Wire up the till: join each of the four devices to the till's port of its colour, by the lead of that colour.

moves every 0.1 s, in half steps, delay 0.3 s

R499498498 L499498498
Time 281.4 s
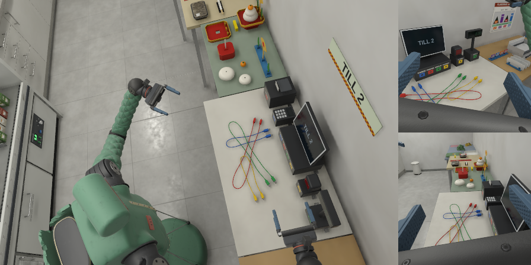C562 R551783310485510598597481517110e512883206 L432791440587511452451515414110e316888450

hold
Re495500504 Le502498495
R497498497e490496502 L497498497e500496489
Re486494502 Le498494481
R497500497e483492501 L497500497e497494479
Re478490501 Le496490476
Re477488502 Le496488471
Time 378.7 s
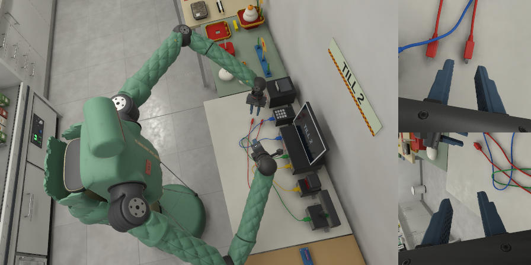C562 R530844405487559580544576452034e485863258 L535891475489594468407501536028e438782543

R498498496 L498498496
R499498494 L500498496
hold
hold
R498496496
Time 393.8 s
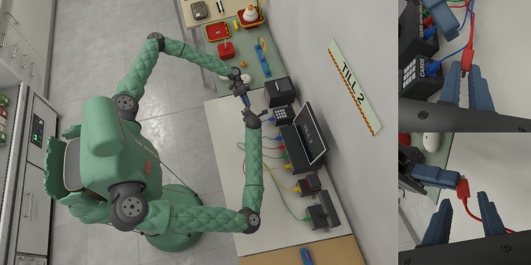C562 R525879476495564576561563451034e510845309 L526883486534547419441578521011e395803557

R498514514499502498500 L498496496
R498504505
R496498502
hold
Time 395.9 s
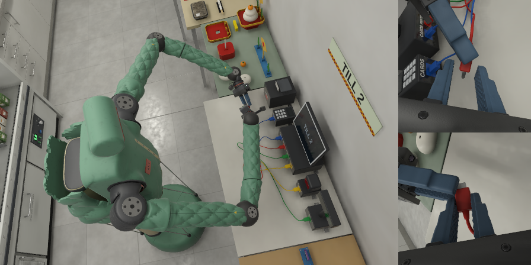C562 R524884483497566575562560449018e508846316 L526883485534547419441578521028e395803557

L449464562
L433464567
L426466565
R503498501498504496500 L423468564
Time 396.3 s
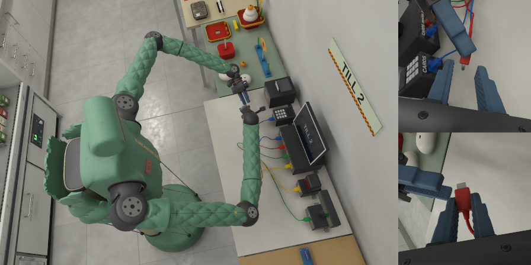C562 R524884483497566575561560449018e508847316 L523880491534547419441578521028e390800558

R511502510492512492500 L424470560
R520508522486522484500 L424470560
R528512534480530478500 L424472560
R532512538478536475500e495484592 L436476552
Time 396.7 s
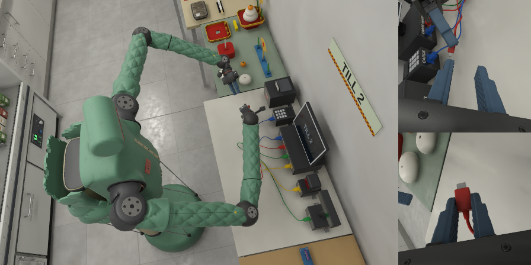C562 R525884483499567574561559448018e508846317 L507873507534547419441578521028e371791561

R534510537477538473500 L454482535
R536510537476540471500 L475486518
R535510535476540471500 L489492505
R532506534477538473500e478464619
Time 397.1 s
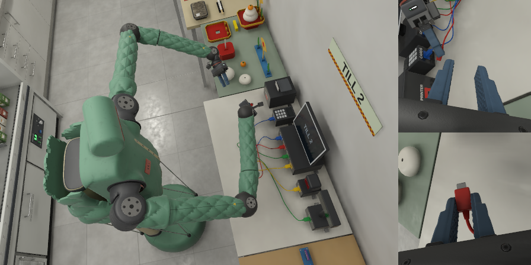C562 R531887491525575562555541428018e508843332 L493868519534547419441578521028e359784561

R531506535477538473500e483434630
R531508535477538473500e480416638
R533514529478536475500e465422640
R529516522483526481500e461438620
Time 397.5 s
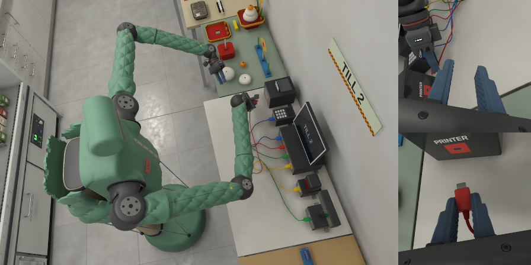C562 R538890499553576538538518409018e505836354 L491867521534547419441578521028e358783561

R524518509492512491500e470458576
R515516500e479480546
R507506497e482498530
R500500496501500502500e484506522
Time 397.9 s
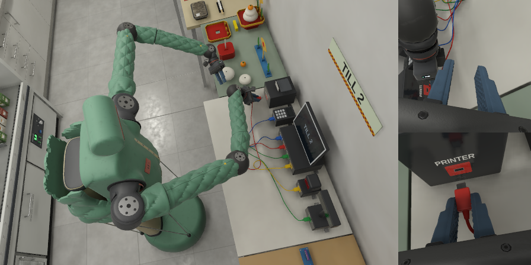C562 R544893505570570515520501402018e502824372 L490867521534547419441578521028e358783560

hold
hold
hold
hold
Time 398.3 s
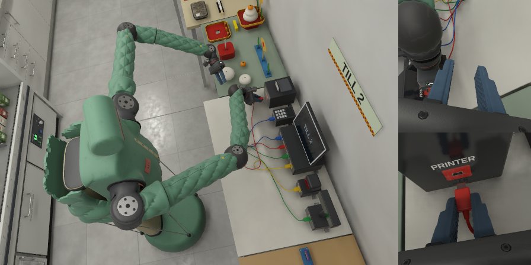C562 R547896505571570514519500402018e501820375 L491867521534547419441578521028e358783561

R502496499
R507496501
R508496503500502500500
R506496504
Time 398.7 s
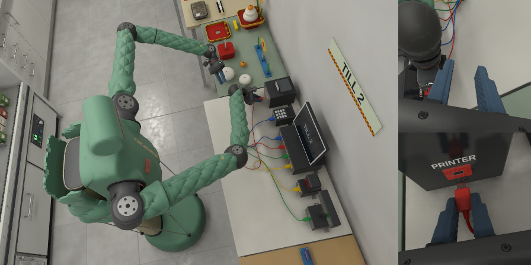C562 R547896505570570514519500402018e501820376 L490867521534547419441578521028e358783561

R507496501
R508494499
R508494499
R508496499
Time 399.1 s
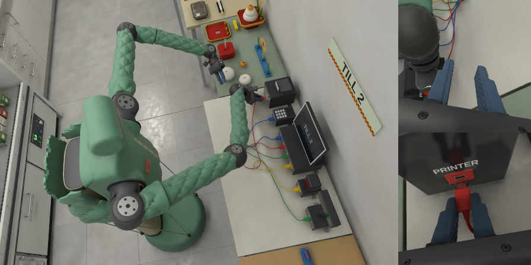C562 R548896506570570513518500402018e500820377 L491867521534547419441578521028e358783561

R509496500
R509496500
R511496500
R515496500
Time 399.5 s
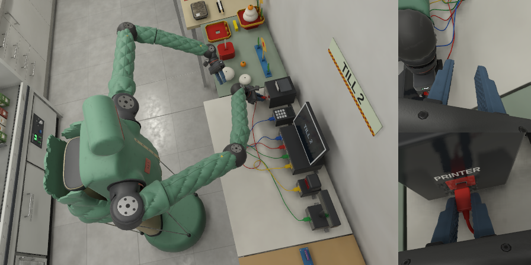C562 R551896507571570513518500402018e500820378 L491867521534547419441578521028e358783561

R519496503
R521496502
R523498503
R528498503502498495500
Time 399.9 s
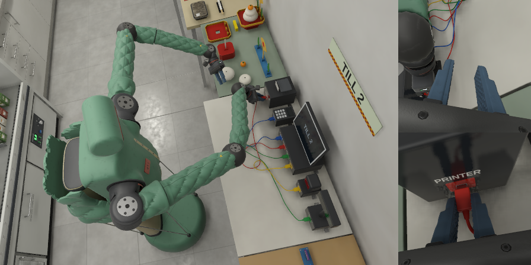C562 R551896507570570512517500402018e499820378 L490867521534547419441578521028e358783561

R523496503
R528496503
R533496505
R499498498502500499500
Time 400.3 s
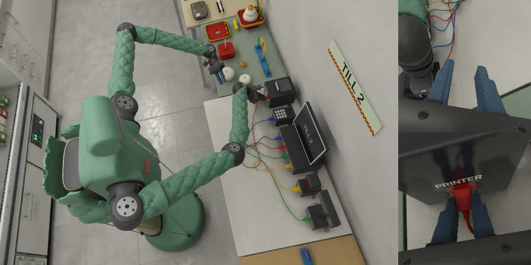C562 R553896507570571512517499401018e498820380 L490867521534547419441578521028e358783561

R499498498501500497500
hold
hold
hold
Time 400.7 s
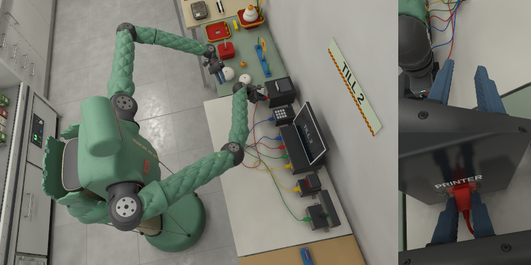C562 R553896507569571512518499402018e498820379 L490867521534547419441578521028e359783561

hold
R497494497
hold
hold
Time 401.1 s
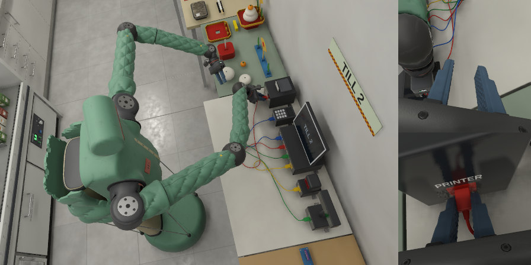C562 R553896507570570512517499401018e499820379 L491867521534547419441578521028e358783561

hold
R496494495
hold
hold
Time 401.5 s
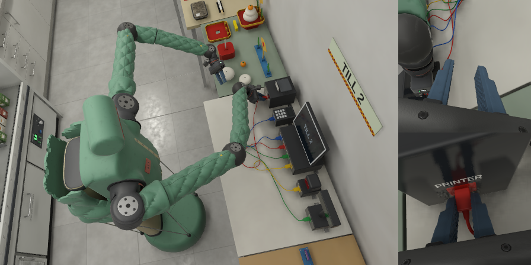C562 R553896507570570512517499401018e499820379 L491867521534547419441578521028e358783561

hold
R496494495500502500516
R497494497502500499500
R499496498501498497500
hold
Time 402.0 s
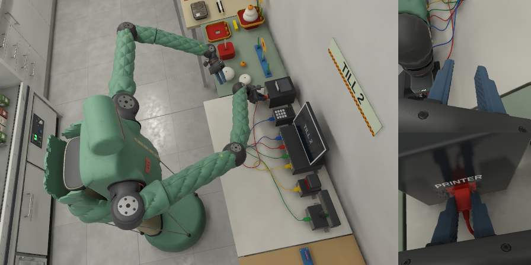C562 R553896507570570512518499402018e499820379 L491867521534547419441578521028e358783561

hold
hold
hold
R484480494
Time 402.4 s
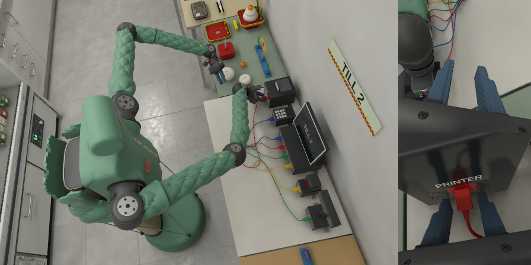C562 R553896507571570513518500402034e499820379 L490867521534547419441578521028e358783561

R467458490502500499526
R455442472
R449440448
R452448421
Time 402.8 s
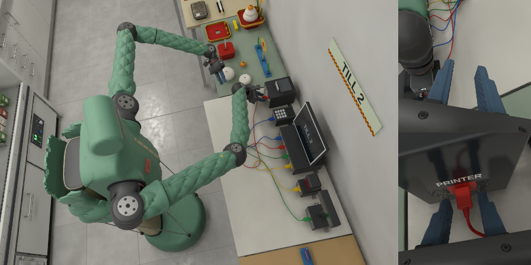C562 R551894507571569513518500402034e500819378 L491867521534547419441578521028e358783561

R461458406
R466466397
R466466397
R466466397e532486425
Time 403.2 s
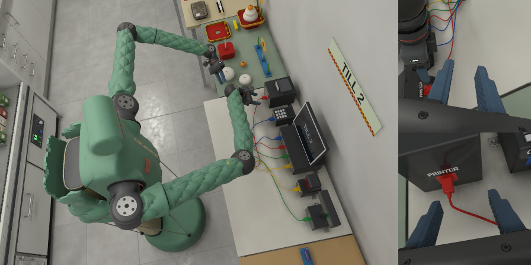C562 R541883495571569514518500402060e508814366 L490867521534547419441578521028e358783561

R465466395e529484426
R462468394e526484425
R462466394
R466468397
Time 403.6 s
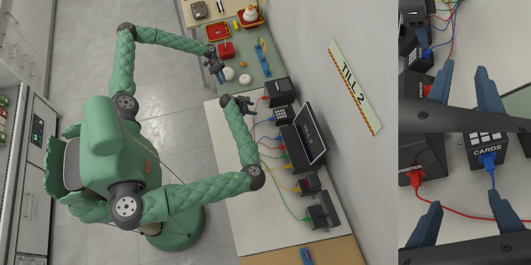C562 R534876474571569514519501402060e518811347 L491867521534547419441578521028e358783561

R465466395
R466468397
R466468397e511486425
R465466395e511474425
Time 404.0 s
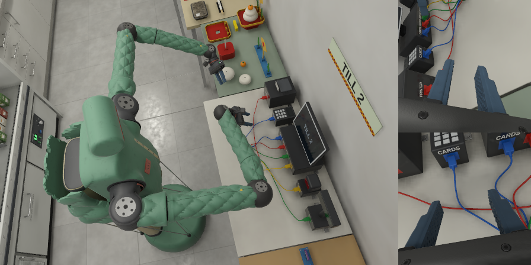C562 R525869449571569514519501402060e524806323 L490867521534547419441578521028e358783561

R466466397e513442435
R466468397e510438439
R466468403e505456437
R472476421e500480445
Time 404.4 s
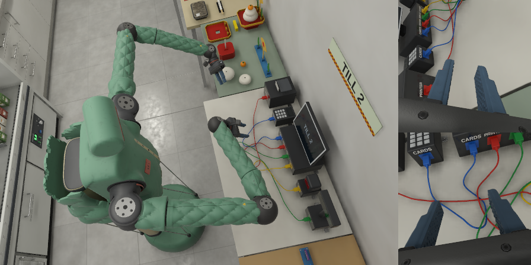C562 R519863431571569514518501402060e526803310 L491867521534547419441578521028e358783561

R482484444
R491492469
hold
hold
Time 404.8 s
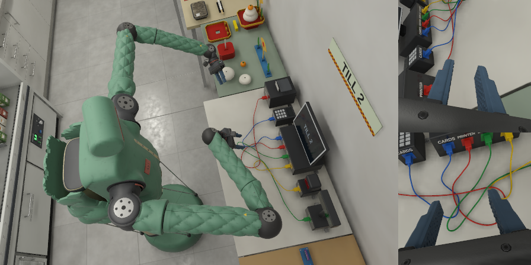C562 R512857413571569514519501402060e527793296 L490867521534547419441578521028e358783561

hold
R517508488500500500474
R539522479
R565536469499500503500e494504457
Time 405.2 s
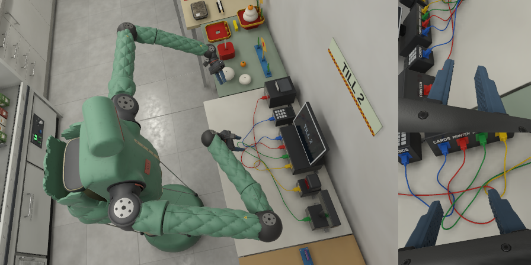C562 R512857411571569513518500402060e526792293 L491867521534547419441578521028e358783561

R582546464e493504449
R593550459499500503500e490508443
R592552460500500504500e489512450
R592552462e490512457
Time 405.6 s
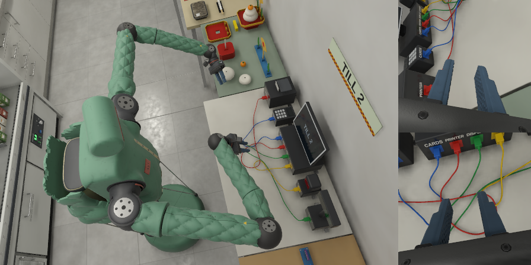C562 R522863407570570513518500402034e526793286 L490867521534547419441578521028e358783561

R592552462501500502500e489514461
R592550460499500503500e491512469
R590550461499500503500e492514477
R590552461499500503500e493518484
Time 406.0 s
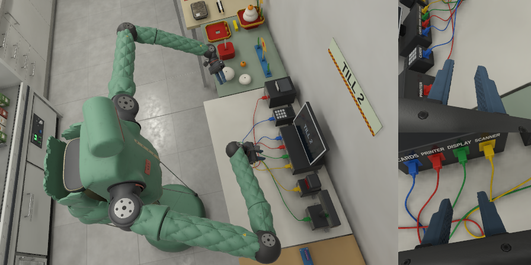C562 R545876398568572512518500402034e522795272 L491867521534547419441578521028e358783561

R585550465e494520492
R569542478501500502500e498520505
R549538492e502522519
R533532501e503520523
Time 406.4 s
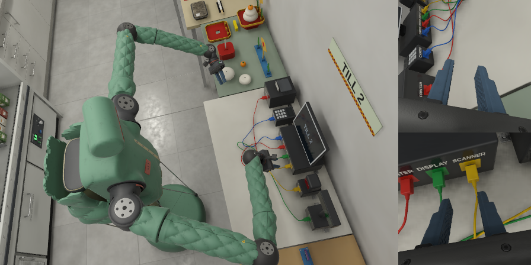C562 R563887390567574512518499402034e520798267 L491867521534547419441578521028e358783561

R525524502e504516524
R514514502
R506506499
hold
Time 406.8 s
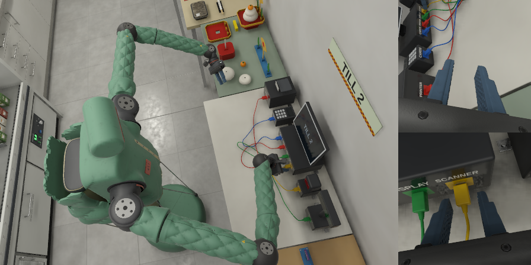C562 R572895389566574512518500402034e521801268 L491867521534547419441578521028e358783561

R498498496
R497498497500500500466
hold
hold
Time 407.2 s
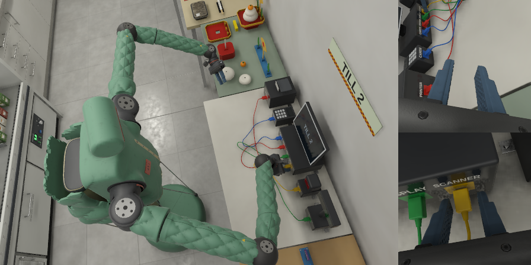C562 R573896389566574512518500402034e521801269 L491867521534547419441578521028e358783561

hold
hold
hold
R503496497
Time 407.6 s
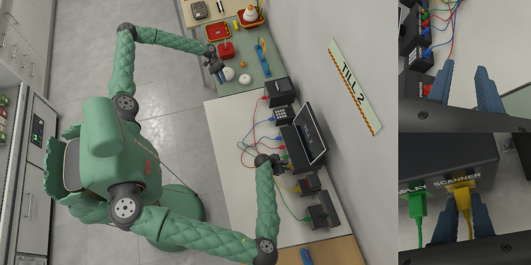C562 R573896390566574512518500402018e521801269 L490867521534547419441578521028e358783561

R507496497
R512496497
R515498500
R517498499
R520498500
R524498500
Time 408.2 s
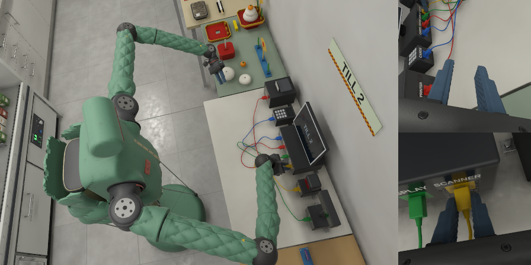C562 R574896390566575512518500402018e521801269 L490867521534547419441578521028e358783561

R529498501
R501500497500500500500
R501498497501500497500
hold
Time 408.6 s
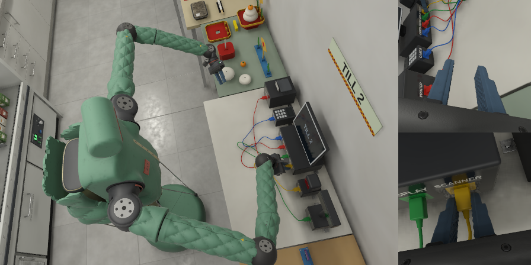C562 R574896390565575512518500402018e521802270 L490867521534547419441578521028e358783561

hold
hold
hold
R497496499
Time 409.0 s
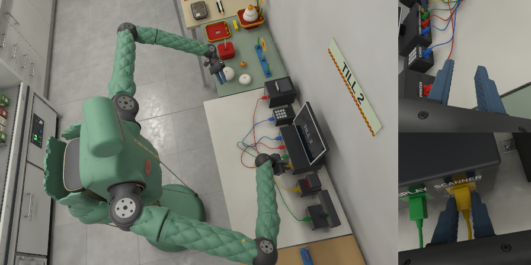C562 R574896390566574512518500402018e520802269 L491867521534547419441578521028e359783561

hold
hold
hold
R497496497500500500516
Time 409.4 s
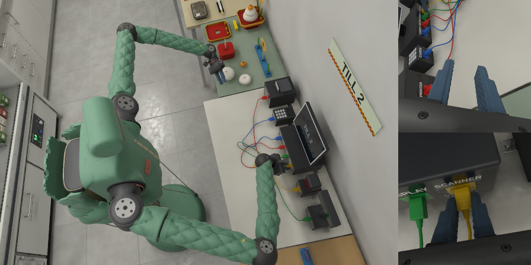C562 R574896390566574512518500402018e520802269 L491867521534547419441578521028e358783561

hold
hold
hold
hold
R491486495501500497500
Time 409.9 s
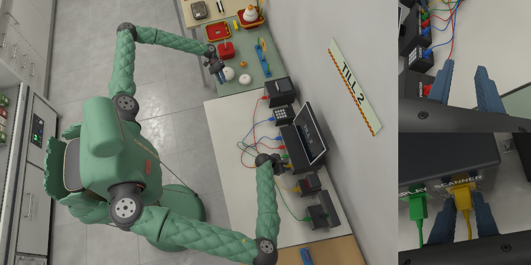C562 R573896390566575512518500402034e520802269 L491867521534547419441578521028e358783561

R479466492
R466452506
R455450537e513482534
R458464569499500498500e520492570
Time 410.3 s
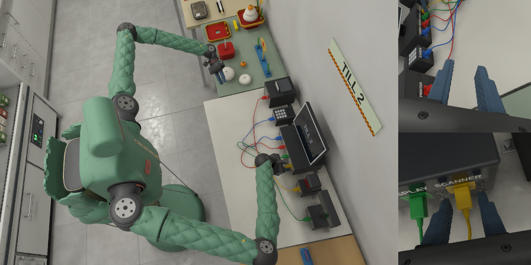C562 R572894389566574512518500402034e520801267 L491867521534547419441578521028e358783561

R470486592e520512596
R474502605e517526608
R478502608501500497500e512526613
R479500606e508522612
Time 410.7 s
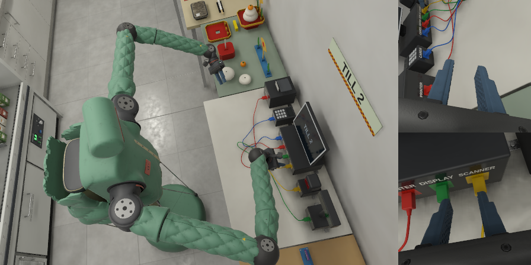C562 R565886397567573512518500402034e522798273 L490867521534547419441578521028e358783561

R478500604e503522612
R477500602501500497500e499522612
R478500604e493524614
R479502606e488524612
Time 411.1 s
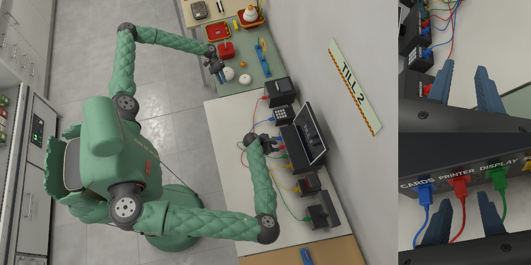C562 R561887420568573512518499402034e525803294 L491867521534547419441578521028e358783561

R478502604501500497500e484524612
R478502604e479522612
R480502603e474522610
R492508582502498499500e474522590
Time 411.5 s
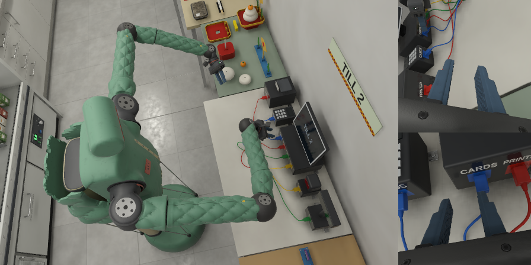C562 R557888442568572512517499402034e524806316 L490867521534547419441578521028e358783560

R512520547
R525526517
R527526506
R518518501
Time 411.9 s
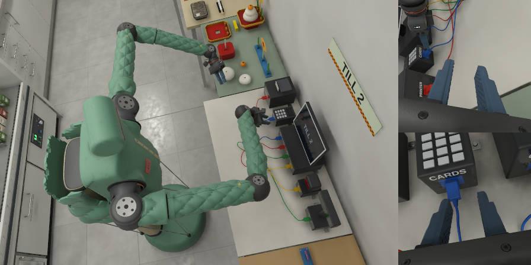C562 R555891465569571512518500402034e520811338 L491867521534547419441578521028e358783561

R511508500
R502502499
R499498498
hold
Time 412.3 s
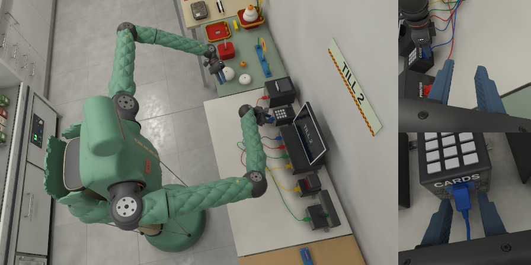C562 R560896467569571513518500402034e519813340 L491867521534547419441578521028e358783561

R500496496499500498466
hold
hold
hold
